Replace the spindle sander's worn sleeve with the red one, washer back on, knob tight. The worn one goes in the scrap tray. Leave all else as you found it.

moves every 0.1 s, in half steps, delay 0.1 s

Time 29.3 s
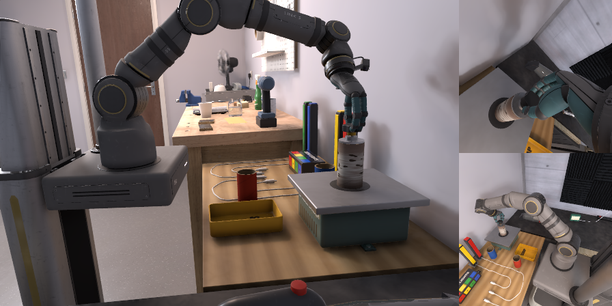C514 R569530421501600501521501402030t513517604i518559605m503560604e486463438

R497502499499362503500
R497502499498354501500
R496504499498352501500
R496506499500354500500
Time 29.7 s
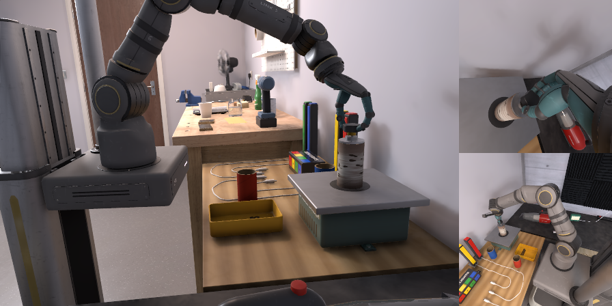C514 R568530422499600501579501439030t514518604i518561605m503561604e473454431

R497506499500356500500t498516496i500491498e464514383
R497506497499356498500
R499502496501354497500
R498500494503352497500t498513497m501495499
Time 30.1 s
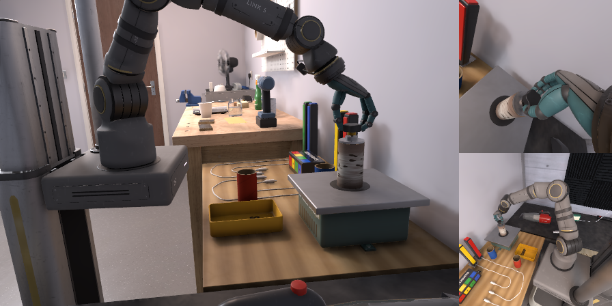C514 R567530422498600499599502514030t513520604i518562605m503563604e469459411

R500498494503350497500
R499500492505354496500t500510498i499492498m500496499
R500500494503378497500t500504500i500497500m500498500
R500502494504412499500t501500500i500501500m500501500
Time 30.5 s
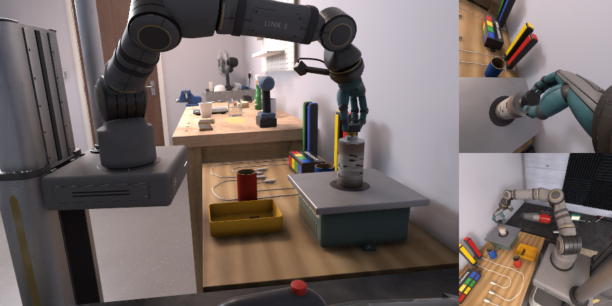C514 R567530421500600499560501580031t513519604i518562605m503563605e476479396

R499502496502464499500t500499500i500501500
R499502498502512499500t499498500i500501500m500502500
R500500500502566499500t499498500i500502500m500502500e449454488
R501500502500606500500t499494500i500504500m500505500
